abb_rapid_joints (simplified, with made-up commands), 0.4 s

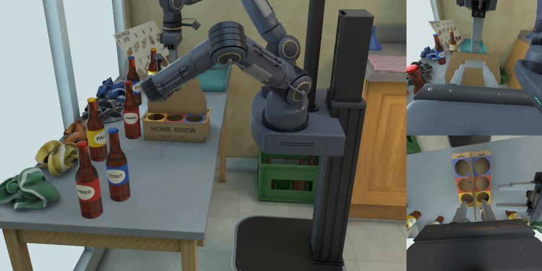R joints -26 38 12 78 -24 78 46, 469 9 281, 1 0 -100, 2 100 0, 35. L joints 39 45 38 98 37 62 58, 469 83 246, -3 -98 -19, -100 3 0, 42. Torso joints 533. Base. Camera 177 1523 719, 11 -90 -43, -99 -12 -1
T_ROB_R: MoveAbsJ [-26.2,38.0,12.5,77.8,-24.5,78.2,45.9], v10, fine, tool0;
T_ROB_R: g_MoveTo 34.8;
T_ROB_L: MoveAbsJ [39.3,44.5,38.0,98.3,37.5,62.0,57.8], v10, fine, tool0;
T_ROB_L: g_MoveTo 42.1;
Set_torso [533.3];
Set_base [0.0,0.0,0.0];

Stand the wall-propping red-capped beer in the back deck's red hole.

T_ROB_R: MoveAbsJ [-27.3,48.3,10.4,61.0,-28.3,79.5,42.1], v200, fine, tool0;
T_ROB_R: g_MoveTo 52.8;
T_ROB_L: MoveAbsJ [37.8,36.5,34.4,88.0,27.1,73.4,67.0], v200, fine, tool0;
Set_base [-0.1,0.0,0.0];
